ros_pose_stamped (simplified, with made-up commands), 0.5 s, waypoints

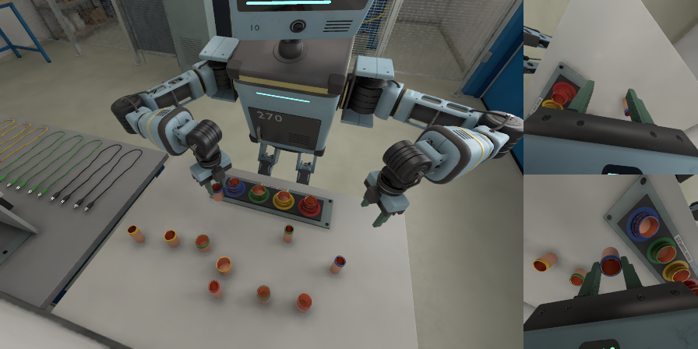R 405 -140 131, 0 0 -100, -87 49 0, 36. L 368 330 153, 1 -1 -100, 87 49 0, 58. Base. Camera 801 143 727, -62 -20 -75, -31 95 0
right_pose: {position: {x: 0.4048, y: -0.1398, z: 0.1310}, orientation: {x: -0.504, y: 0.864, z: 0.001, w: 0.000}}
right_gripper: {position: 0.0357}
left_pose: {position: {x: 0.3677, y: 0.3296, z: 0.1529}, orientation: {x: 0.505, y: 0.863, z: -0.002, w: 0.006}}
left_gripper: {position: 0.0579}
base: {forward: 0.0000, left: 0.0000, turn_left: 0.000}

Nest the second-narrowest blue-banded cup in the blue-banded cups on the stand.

right_pose: {position: {x: 0.3108, y: -0.1240, z: 0.1218}, orientation: {x: -0.503, y: 0.864, z: 0.003, w: -0.003}}
right_gripper: {position: 0.0251}
left_pose: {position: {x: 0.3676, y: 0.3296, z: 0.1532}, orientation: {x: 0.505, y: 0.863, z: -0.002, w: 0.006}}
base: {forward: -0.0002, left: 0.0001, turn_left: 0.000}
